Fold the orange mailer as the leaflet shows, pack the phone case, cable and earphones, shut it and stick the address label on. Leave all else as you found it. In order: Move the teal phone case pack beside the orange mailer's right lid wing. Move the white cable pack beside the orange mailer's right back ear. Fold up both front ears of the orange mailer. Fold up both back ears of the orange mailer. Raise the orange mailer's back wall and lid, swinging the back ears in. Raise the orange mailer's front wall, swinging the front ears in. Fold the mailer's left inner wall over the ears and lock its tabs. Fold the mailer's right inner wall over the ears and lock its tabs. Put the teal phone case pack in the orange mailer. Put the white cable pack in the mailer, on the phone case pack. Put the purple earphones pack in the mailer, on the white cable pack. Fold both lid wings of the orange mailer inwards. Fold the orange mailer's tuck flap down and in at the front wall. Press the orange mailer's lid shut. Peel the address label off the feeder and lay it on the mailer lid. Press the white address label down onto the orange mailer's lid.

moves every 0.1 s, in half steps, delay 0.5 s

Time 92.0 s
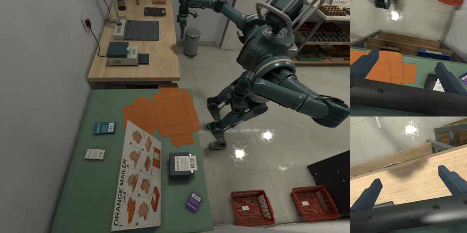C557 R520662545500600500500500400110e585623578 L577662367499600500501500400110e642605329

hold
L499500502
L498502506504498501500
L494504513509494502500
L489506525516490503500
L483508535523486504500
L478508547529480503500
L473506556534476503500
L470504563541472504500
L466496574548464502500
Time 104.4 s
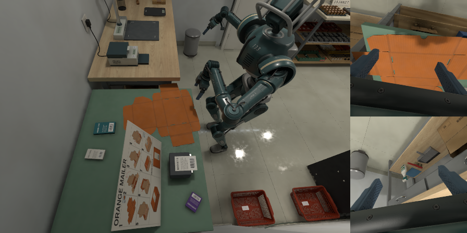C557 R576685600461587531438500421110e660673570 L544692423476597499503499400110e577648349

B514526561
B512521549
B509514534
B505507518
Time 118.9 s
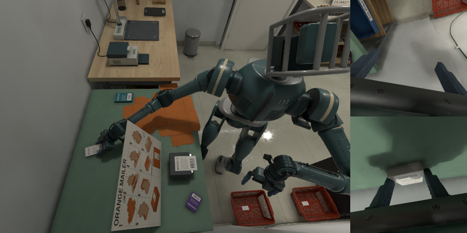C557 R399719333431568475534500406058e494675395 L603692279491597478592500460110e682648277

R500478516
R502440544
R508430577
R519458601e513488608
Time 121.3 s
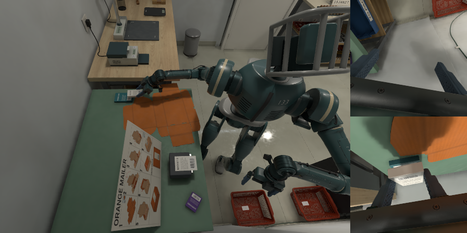C557 R448708437427568493509500400054e561680456 L603692279491597478592500460110e682648277

hold
R502512501 L500500500500500500496
R505522504
R506530505
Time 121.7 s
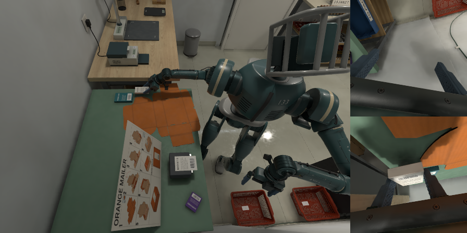C557 R454713444427568496506500400054e569680454 L603692279491597478592500460110e682648277

R505528504499500502514 L500500500500500500496
R503516503
L500500500500500500496
R500500500
L500500500500500500496
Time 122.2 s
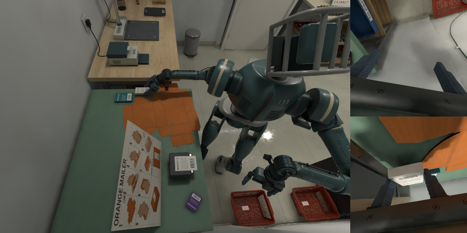C557 R455716445427569496506500400054e570681453 L603692279491597478592500460106e682648277

hold
R504492498501500498496 L500500500500500500496
R524456497502498494500e513496500
R549420495502496486496e521494500 L500500500500500500496
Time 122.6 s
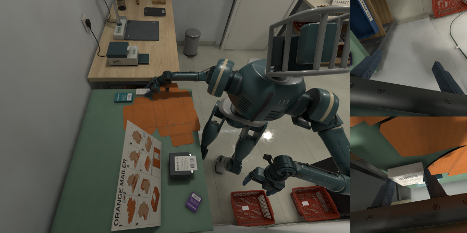C557 R455719446427568495506500400056e571682453 L603692279491597478592500460098e682648277

R583424492503492469500e520496498
R610450491506486453496e512502495 L500500500500500500496
R624466490508482444500e503500500
R618470491507484446496e503478518 L500500500500500500496
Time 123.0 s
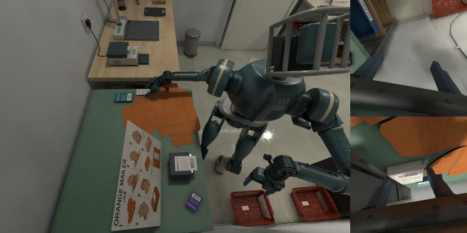C557 R456718445428569496506500400064e572681453 L603692279491597478592500460090e682648277

R576482494504490464500e502472523
R530494499500496484496e500484513 L500500500500500500496
Re497498503 L500500500
R500500500501500498496 L500500500500500500496
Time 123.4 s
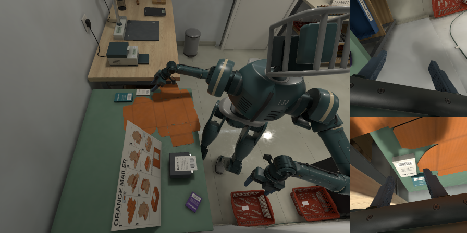C557 R475704444447585494514501401056e575681452 L603692279491597478592500460082e681648277

hold
R500500500500500500496 L500500500500500500496
hold
R500500500500500500496 L500500500500500500496
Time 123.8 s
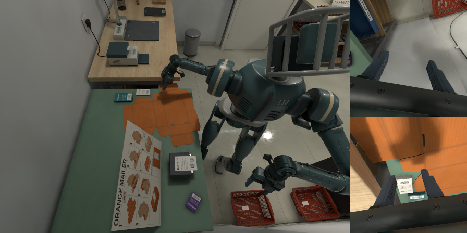C557 R488701443466594493520500402048e575678455 L603692279491597478592500460074e681648277

hold
R500500497500498500496 L500500500500500500496 B500500499
R498500496 B499500498
R497500492500498500496 L500500500500500500496 B499500497
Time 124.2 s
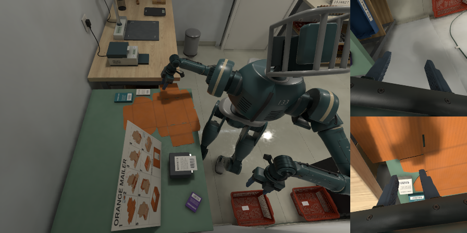C557 R488701443466594493520500402040e575678455 L603692279491597478592500460066e682648277

R497500492 B499500496
R496500489500498500496 L500500500500500500496 B499499495
R495500488 B499499494
R493502486500498500496 L500500500500500500496 B499499494
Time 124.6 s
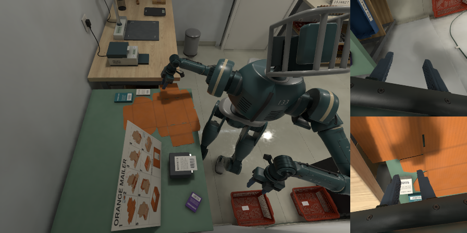C557 R488701443466594493521500402032e575678455 L603692279491597478592500460058e681648277

R493502484500498500500 L500500500 B498500493
R494500479500496500496 L500500500500500500496 B498500492
R494500479500496500500 B498499490
R491500477500496500496 L500500500500500500496 B498499490
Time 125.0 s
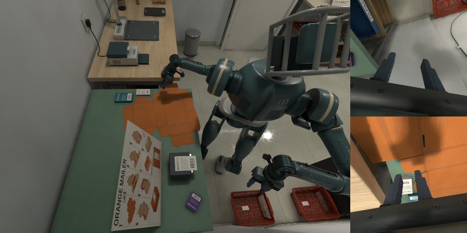C557 R488701443466594493521500402024e575678457 L602692280490597478591500459050e680648276

R488500474500496500500 B497499489
R491500474500494500497 L500500500500500500496 B497499488
R491500471500494500500 B497499487
R488500468498494499497 L500500500500500500496 B497499487
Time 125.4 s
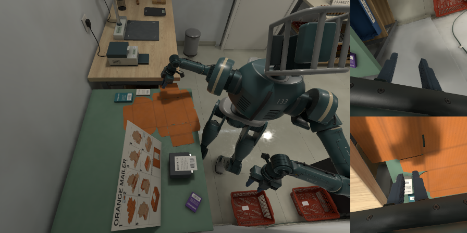C557 R488701443466594493521500402016e575679458 L600692281490597478590500457042e677648275

R488500468498494499500 L500500500 B497499486
R489500467500494500497 L500500500500500500496 B497498485
R489500464500494500500 B497498484
R486500461500494500500 L500500500500500500496 B496499483
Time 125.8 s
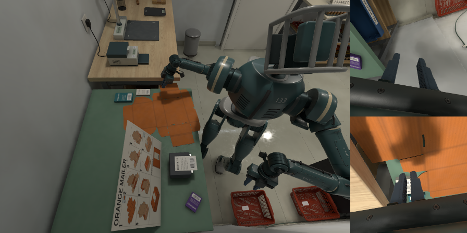C557 R488701443466594493521500402009e573679461 L596692282489597478589500454034e673648275

R484500460499494502500 B496499483
R485500459499492502500 L502500501500500500496 B496499482
R485500459500492500500 L500500500 B496498481
R485500456500492500500 L500500500500500500496 B495498480
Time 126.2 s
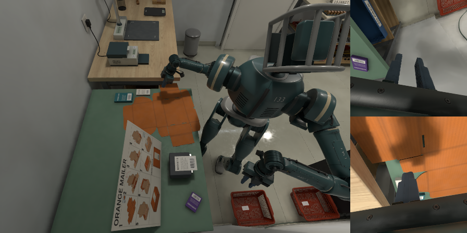C557 R488701443467594493521500402000e572680465 L592692285488597479587500450026e669648274

R485500456500492500500 B495498480
R484500454500492500500 L500500500500500500496 B495498480
R482500450500492500500 B496498479
R482502450500490500500 L498500499500500500497 B496499478
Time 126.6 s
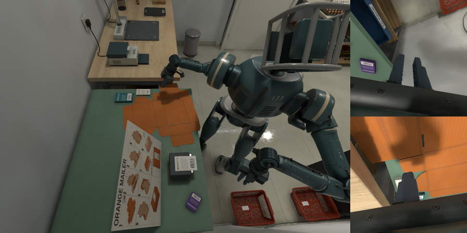C557 R488701442466594493521500402000e570682469 L587692288487597479584500446018e663648273

R482502450500490500500 L500500500 B495499478
R483500449500492500500 L500500500500500500497 B494498478
R483500449498492499500 B495498477
R480500446498490499500 B495498476
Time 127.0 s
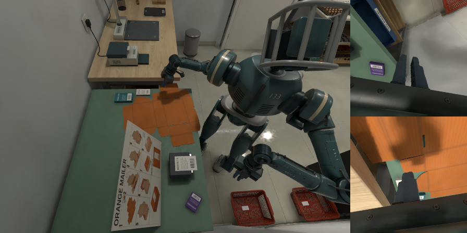C557 R488701442466594493521500402000e567683474 L582692292486597480581500441010e656648272

R480500443500490500500 B495498476
R481500445499490502500 B494498476
R481500445499490502500 B494498475
R480500443500490500500 B494498475
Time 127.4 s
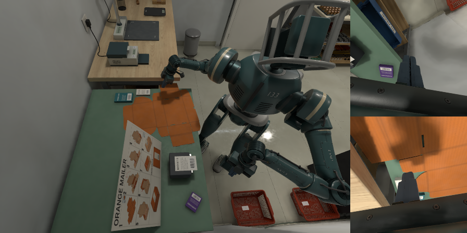C557 R488701442467594493521500402000e564683479 L576692296485597481577499436000e649648272

R480500443500490500500 B495498475
R481500442498490499500 B495498475
R481500442500488500500 B494498474
R478500442500488500500 B494498474
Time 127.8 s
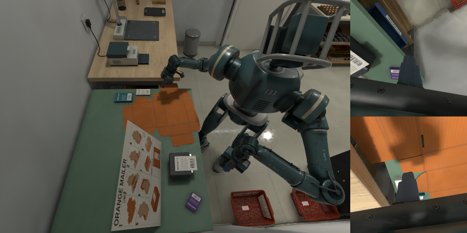C557 R488701442466594493521500402000e561684484 L570692302484597482572499430000e641648272

R480500441499490502500 B494498474
R480500441499490502500 L500500500 B494498474
R480500441500490500500 B494497474
R480500441498488499500 B494497474
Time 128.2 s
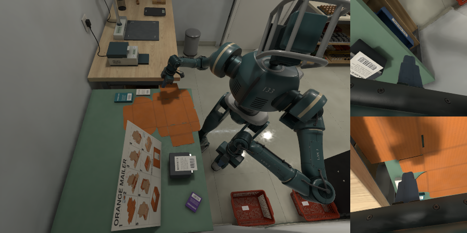C557 R488701442467594493521500402000e557683489 L564692308482597484566499425000e632648273

R480500441498488499500 B494498474
R481500442500490500500 B494498474
R481500442499490502500 B495498474
R478500442499490502500e453492478 B495498475
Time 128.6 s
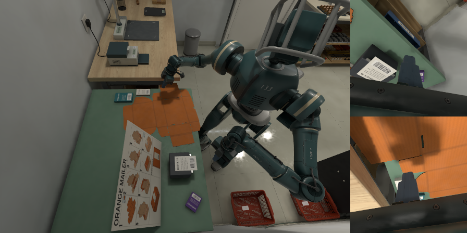C557 R488701442466594493521500402000e554682494 L558692315481597485560499420000e624648275

R478500442498490499500e451492477 B494498475
R480500443498490499500 B494498475
R481500445500490500500 B494498474
R480500443499490502500 B494498475
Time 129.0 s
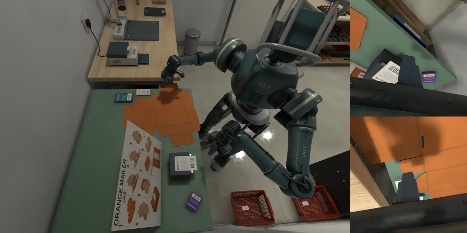C557 R488701442467594493521501402000e552681497 L553692322480597486554499416000e616648277

R480500443499490502500 B494498475
R481500445500490500500 B495498476
R481500445500490500500 B495498476
R482502448500490500500 B495498476
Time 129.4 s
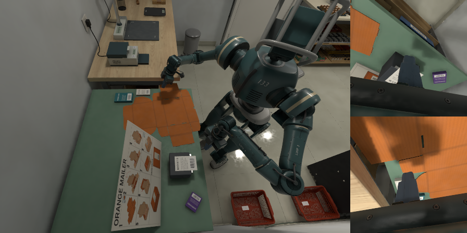C557 R488701442467594493521500402000e550680499 L549692329479597488548499412000e608648280

R482500448500490500500e468502467 B495498477
R482498448500490500500 B495498477
R483500449498490499500 B495498478
R483500452497492500500 B495498478
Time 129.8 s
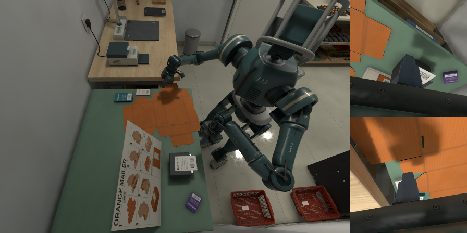C557 R488701442466594493521500402000e551682497 L545692337478597490541499409000e600648283

R483500452499492502500 B495498479
R483500452500492500500 B495498479
R484500454500492500500 B495499480
R484500457500492500500 B496499481
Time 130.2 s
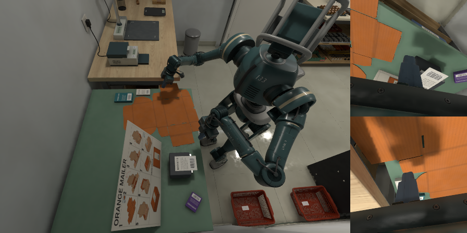C557 R487701442467594493521500402000e551682496 L542692344478597491535499406000e594648287

R485500459500492500500 B496499481
R485500459500492500500 B496498482
R487500460499492502500 B496498482
R487500463499494502500 B496498483
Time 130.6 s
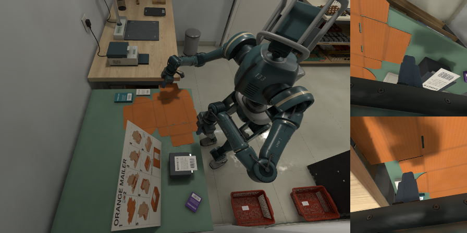C557 R488701442467594493521500402000e553683495 L540692351477597492529499404000e588648290

R487500463500494500500 B496499484
R487500466500494500500 B497499485
R489500467500494500500 B497499486
R489500470500494500500 B497499486
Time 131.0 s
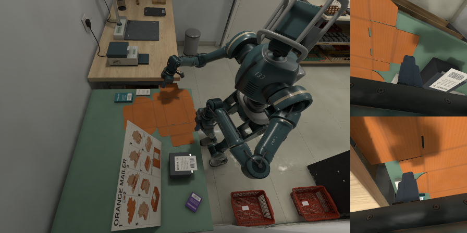C557 R488701442467594493521500402000e555682493 L539692357477597494523499403000e583648294

R489500470500494500500 B497499487
R489498472 B497499488
R491500474500496500500 B498499489
R493500478500496500500 B498499489
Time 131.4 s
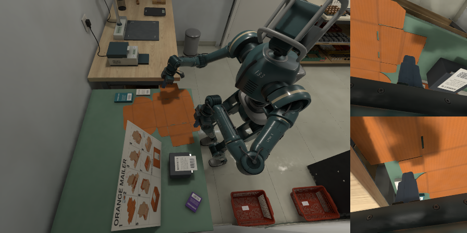C557 R488701442466594493521500402000e556682492 L537692362476597495519499402000e579648297

R491500479500496500500 B498499490
R493500481500496500500 B498499492
R494500482 B498499493
R495500485499498502500 B498500493
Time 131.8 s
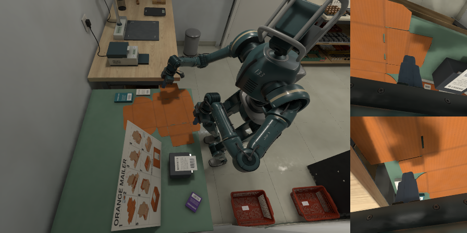C557 R488701442467594493521500402000e558681491 L537692366476597496515499401000e576648299

R495500488499498502500 B499500494
R496500489500498500500 B499500495
R497500492 B499499496
R498500496500498500500 B499499497
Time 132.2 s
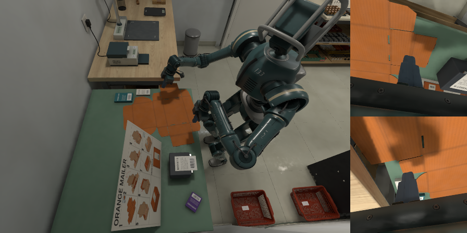C557 R488701442467594493521500402000e558681490 L536692369476597496512499401000e574648301

R498500496 B500500498
hold
R498500496
hold
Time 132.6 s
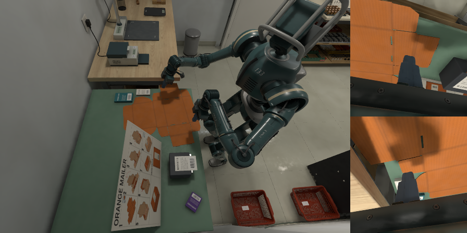C557 R488701442466594493521500402000e559680490 L536692371476597497511499401000e572648302

hold
hold
R540506518507500504500 L508520494501496493500
R580512536512500508500 L517540486503494487500
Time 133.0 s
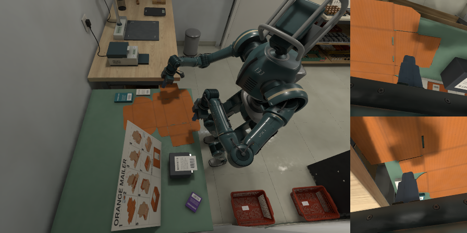C557 R487701442466594493521500402000e559680490 L536692372476597497510499401000e572648303

R599516547515500510500 L521548481503494484500
R599514547516498509500 L520548483503492484500
R597516546515498507500 L519548484503492484500
R593520548515500507500 L520550483501492483500
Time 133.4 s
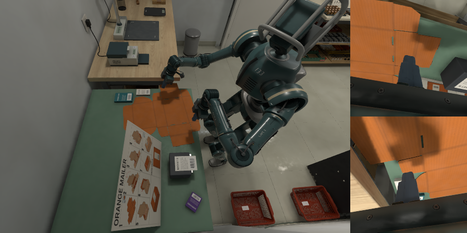C557 R490701443465594494521502402000e561681491 L536694371478597497511499401000e573649302

R580530547512500505500 L521548481501492483500
R563536543509500502500 L519546484503494484500
R535524527 L511528491502496491500
R512510510 L504510495
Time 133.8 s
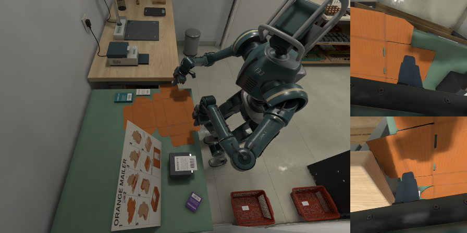C557 R511704453459591504521514403000e575686505 L541704368489599499517500401000e577653300

hold
R500500500
Re495494503
Re482474518
